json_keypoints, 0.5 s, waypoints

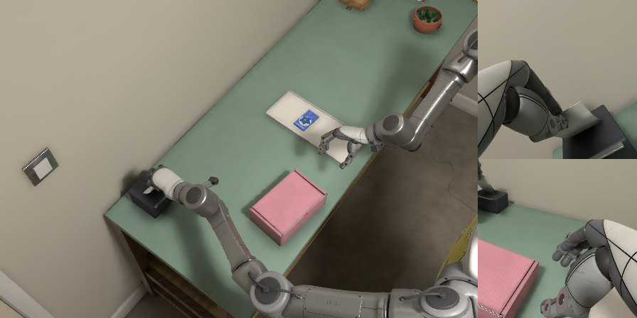R 558 -147 169, 13 41 -90, 99 -10 10, 60, tips 12 13 134, 25 89 136, 6 89 136, -11 90 132. L 942 249 162, 50 0 -87, -87 -1 -50, 0, tips 18 -45 133, 18 -55 135, 7 -47 73, -11 -44 65. Base. Camera 228 713 1500, 35 -43 -83, -79 -61 -3
{"right": {"points": [541.8, -196.8, 277.2, 518.2, -143.3, 165.1, 597.5, -151.0, 173.3], "thumb": [12.4, 12.8, 134.1], "index": [24.7, 89.1, 135.6], "middle": [6.5, 89.0, 135.7], "ring": [-11.4, 89.9, 131.6]}, "left": {"points": [881.5, 248.3, 265.4, 933.0, 248.5, 156.5, 950.3, 248.6, 166.6], "thumb": [17.7, -45.0, 133.5], "index": [18.3, -55.0, 135.2], "middle": [6.9, -47.2, 73.1], "ring": [-10.6, -43.7, 64.8]}, "base": [0.0, 0.0, 0.000]}

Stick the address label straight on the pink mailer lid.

{"right": {"points": [541.7, -196.6, 277.3, 518.1, -143.1, 165.1, 597.4, -150.8, 173.4], "thumb": [12.6, 12.4, 134.1], "index": [24.6, 89.3, 135.6], "middle": [6.5, 89.2, 135.7], "ring": [-11.4, 90.2, 131.6]}, "left": {"points": [880.6, 247.8, 307.8, 932.0, 248.0, 198.9, 949.4, 248.2, 209.0], "thumb": [20.8, -72.5, 120.1], "index": [23.9, -26.1, 119.1], "middle": [7.1, -47.7, 68.1], "ring": [-10.6, -45.4, 60.8]}, "base": [-0.1, 0.0, 0.000]}
